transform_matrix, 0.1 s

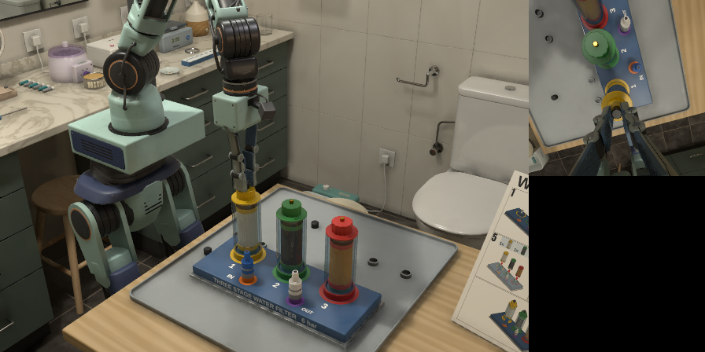R 464 -112 215, 2 0 -100, 0 -100 0, 16. Base. Camera 1167 -946 794, -55 70 -47, 79 61 -2
matrix: 1.000 -0.001 0.017 0.464 -0.001 -1.000 0.002 -0.112 0.017 -0.002 -1.000 0.215; gripper: 0.016
base: 0.000 0.000 0.000

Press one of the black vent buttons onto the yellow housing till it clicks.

matrix: 1.000 -0.002 0.010 0.464 -0.002 -1.000 0.004 -0.112 0.010 -0.004 -1.000 0.208; gripper: 0.010
